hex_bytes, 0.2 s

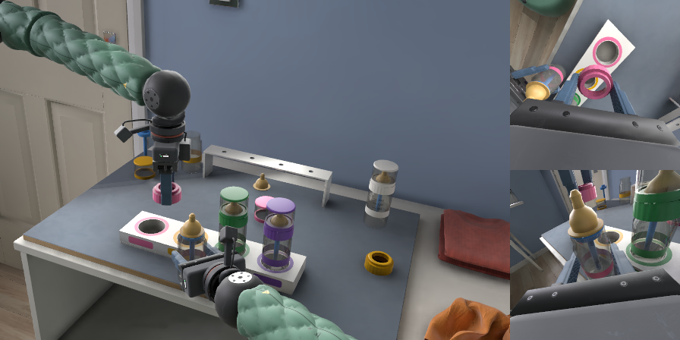R -84 601 809, -47 22 85, 88 0 48, 54. L -145 526 914, -1 100 0, -6 0 100, 57. Base. Camera 675, 3 45 89, 100 -6 0

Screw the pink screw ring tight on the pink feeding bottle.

7FF8017FC8008008008CE72E6076E57F680440D875800800800
